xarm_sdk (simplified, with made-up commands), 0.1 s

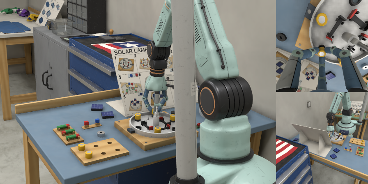R 405 -126 63, 0 0 -100, 11 99 0, 18, tips 0 -18 146, 15 8 146, -15 9 146. Base. Camera -664 842 655, 73 -60 -34, -62 -78 4
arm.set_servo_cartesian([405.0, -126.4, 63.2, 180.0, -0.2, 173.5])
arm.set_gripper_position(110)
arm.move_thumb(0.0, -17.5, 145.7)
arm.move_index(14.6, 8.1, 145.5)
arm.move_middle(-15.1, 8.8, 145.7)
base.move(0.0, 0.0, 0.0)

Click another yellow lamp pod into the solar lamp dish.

arm.set_servo_cartesian([404.9, -126.4, 56.8, 180.0, -0.2, 173.5])
arm.set_gripper_position(23)
arm.move_thumb(0.0, -8.3, 141.6)
arm.move_index(3.4, 1.4, 139.5)
arm.move_middle(-3.7, 2.4, 140.2)
